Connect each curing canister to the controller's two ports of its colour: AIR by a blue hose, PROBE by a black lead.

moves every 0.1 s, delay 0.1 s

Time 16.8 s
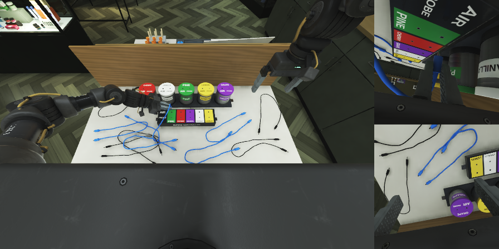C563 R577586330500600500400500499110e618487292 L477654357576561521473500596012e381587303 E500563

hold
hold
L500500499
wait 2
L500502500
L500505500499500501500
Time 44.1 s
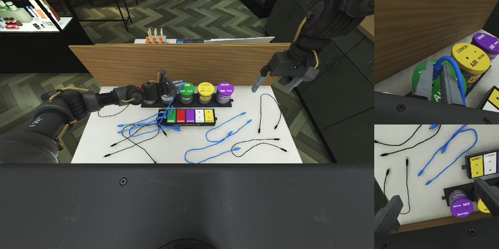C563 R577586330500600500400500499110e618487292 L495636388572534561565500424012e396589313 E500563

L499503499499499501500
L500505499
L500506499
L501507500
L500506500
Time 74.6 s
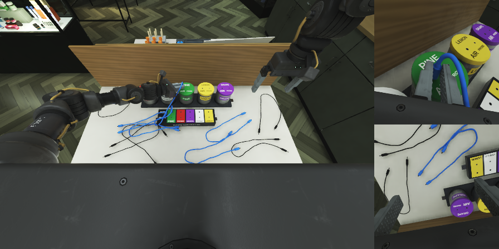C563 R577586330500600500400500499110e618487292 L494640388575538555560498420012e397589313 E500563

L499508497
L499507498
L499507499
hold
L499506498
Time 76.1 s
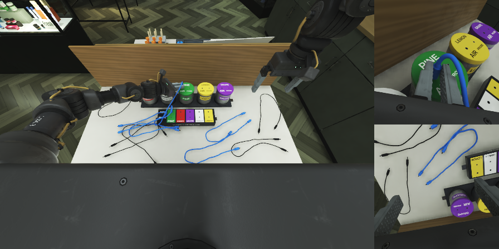C563 R576586330500600500400500499110e617487293 L494640388576539553558496419012e397588314 E500563

L491507505
L492507506
L493505505
L495504504
L496503502
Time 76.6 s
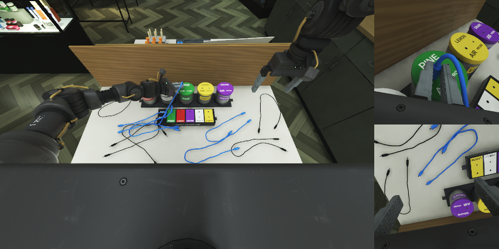C563 R576586330500600500400500499110e617487293 L494640389576540552558496419012e397588315 E500563

L497504501
L497505499
L498506499
L498506498
L499506498
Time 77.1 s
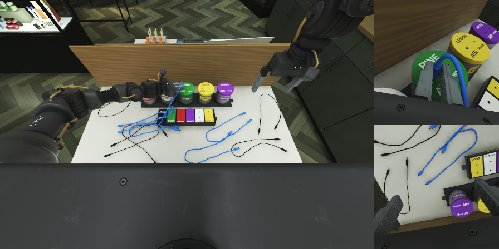C563 R577586330500600500400500499110e618487292 L495640388575540553559497419012e398588314 E500563

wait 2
L500507498
L500507499
L501507499
L502507500
L503507499
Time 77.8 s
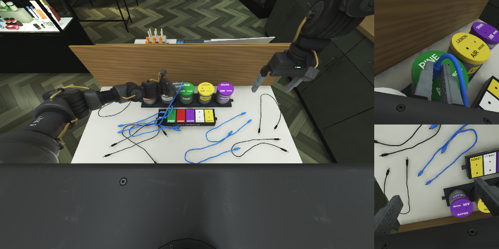C563 R577586330500600500400500499110e618487293 L495640388574540554559497420012e398588315 E500563

L504507500
L505507500
L507507499
L507506499
L506505499
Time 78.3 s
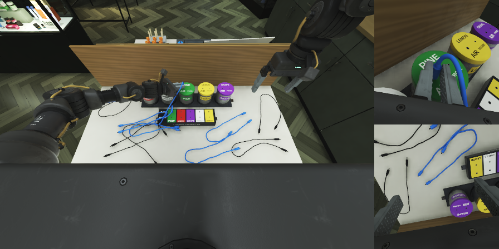C563 R577586330500600500400500499110e618487293 L496640389574541554560498420012e399588315 E500563

L506503498
L504502498
L502502497
L500503497
L499504496
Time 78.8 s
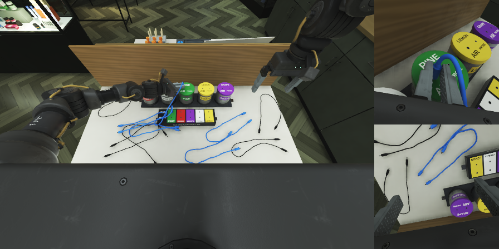C563 R577586330500600500400500499110e618486292 L495640388574541554560498420012e398588314 E500563

L498504496
L498504497
L498505497
L498506498
L499506497
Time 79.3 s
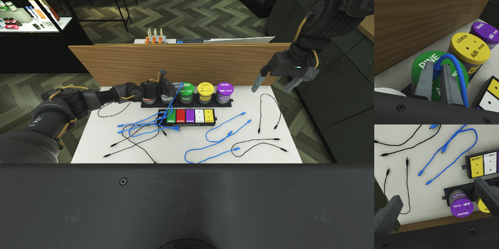C563 R577586330500600500400500499110e618487292 L494640388574540554560497420012e397588314 E500563

L499506495
hold
hold
L499507494
L499506492
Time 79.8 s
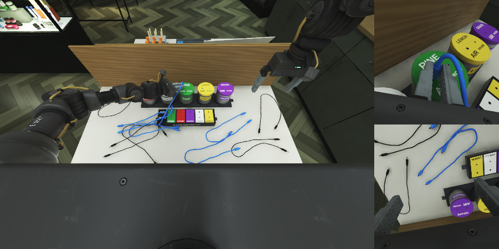C563 R577586330500600500400500499110e618487292 L495640388574539554560498420012e397589313 E500563

L499506491
hold
hold
L499504493
L500503495
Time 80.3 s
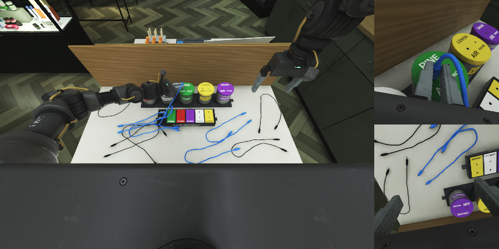C563 R577586330500600500400500499110e618487292 L495640387574539555560498420012e397589313 E500563

L500504497
L500505498
L500505499
L500506500
hold
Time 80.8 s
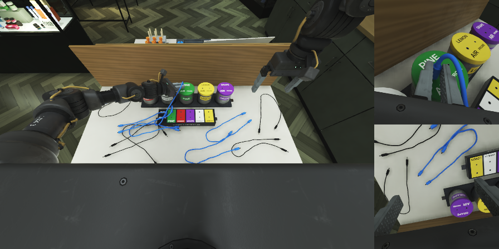C563 R577586330500600500400500499110e618487293 L495640388574540554560497420012e398588314 E500563

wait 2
L499506499
hold
L498506498
hold
L497506498
L496506497
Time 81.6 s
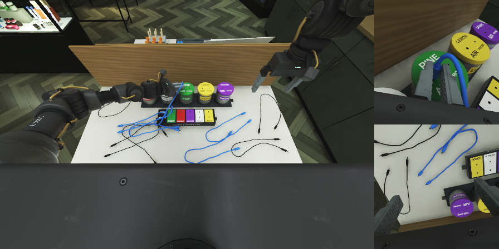C563 R577586330500600500400500499110e618487292 L494640388575540554559497420012e397588314 E500563

L495506497
L493506497
L492506497
L491506497
L490506497
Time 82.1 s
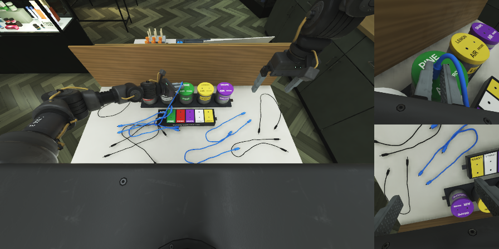C563 R576586330500600500400500499110e617487292 L494640388575539553559497419012e396589313 E500563

hold
L492507498
L494507499
L495507499
L497507500
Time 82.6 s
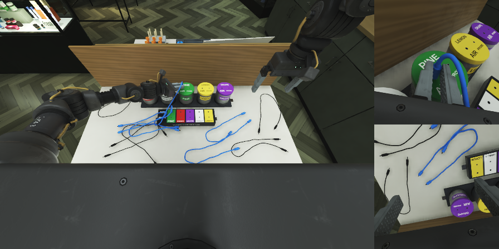C563 R576586330500600500400500499110e618487292 L494640388575539553559497419012e397589314 E500563

L498508500
L499507500
L499507500
L500507500
hold
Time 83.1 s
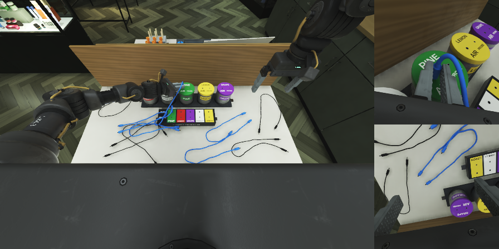C563 R577586330500600500400500499110e618487293 L495640388575540553559497419012e398589314 E500563

R501500501
L499507501
hold
L499506502
R499501502 L498506503
L498507504
